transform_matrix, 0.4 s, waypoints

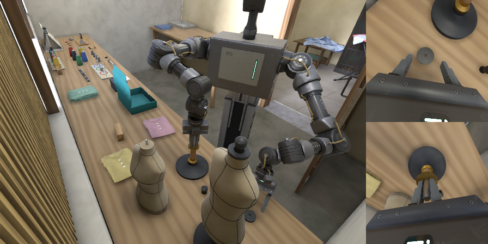R 508 -58 941, 0 0 -100, -54 84 0, 16. L 602 264 830, 58 -2 -81, -4 -100 0, 72. Camera 1174 239 1582, -72 -38 -58, -49 87 2
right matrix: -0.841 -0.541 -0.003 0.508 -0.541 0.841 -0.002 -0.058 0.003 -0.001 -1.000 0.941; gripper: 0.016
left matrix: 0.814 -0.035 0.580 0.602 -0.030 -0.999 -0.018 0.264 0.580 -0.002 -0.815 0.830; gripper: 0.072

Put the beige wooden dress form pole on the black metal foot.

right matrix: -0.988 -0.151 -0.003 0.508 -0.151 0.988 -0.001 -0.057 0.003 0.000 -1.000 0.940; gripper: 0.031
left matrix: 0.814 -0.035 0.580 0.602 -0.030 -0.999 -0.018 0.264 0.580 -0.002 -0.814 0.830
